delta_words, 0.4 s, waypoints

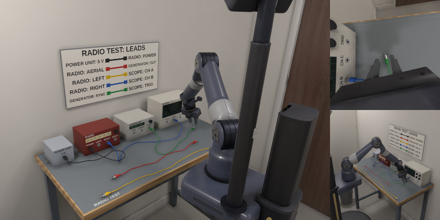R 206 688 1528, 27 88 39, 82 0 -57, 31. Base. Camera 744, 1 37 93, 100 -4 0

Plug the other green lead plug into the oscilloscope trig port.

R right 1 down 41 away 1 tipaway 0 B500500500
